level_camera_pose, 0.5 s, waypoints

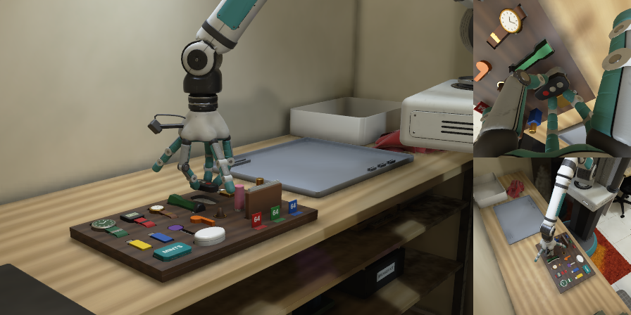R -68 336 1159, 0 100 0, 70 0 71, 35, tips 0 -24 147, 113 -37 129, 16 23 147, -13 20 148, -112 -36 130. Base. Camera 1179, 0 24 97, 100 1 0
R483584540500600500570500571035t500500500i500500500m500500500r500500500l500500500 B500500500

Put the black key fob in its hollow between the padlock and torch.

R483588540500600500570501571021t500507497i499500500m498495498r503494497
